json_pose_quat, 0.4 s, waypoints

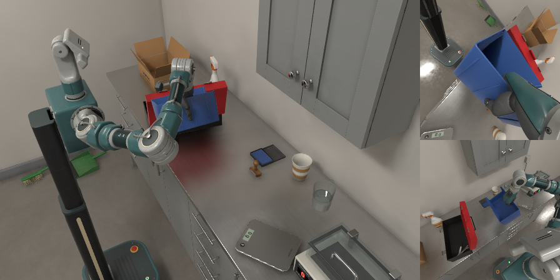R 418 -231 1325, 14 -45 -88, 0 89 -45, 0, tips 16 43 122, 21 56 124, 3 53 125, -12 51 121, -27 53 109. Camera -52 -1338 2180, 35 69 -63, 88 -47 -4
{"arm": {"position": [0.418, -0.231, 1.325], "rotation": [0.066, -0.015, 0.971, -0.231], "gripper": 0.000, "thumb": [0.016, 0.043, 0.122], "index": [0.021, 0.056, 0.124], "middle": [0.003, 0.053, 0.125], "ring": [-0.012, 0.051, 0.121], "little": [-0.027, 0.053, 0.109]}}

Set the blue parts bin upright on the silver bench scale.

{"arm": {"position": [0.383, -0.320, 1.273], "rotation": [0.037, 0.213, 0.963, -0.161], "thumb": [0.017, 0.069, 0.108], "index": [0.020, 0.044, 0.119], "middle": [0.004, 0.043, 0.119], "ring": [-0.012, 0.048, 0.120]}}
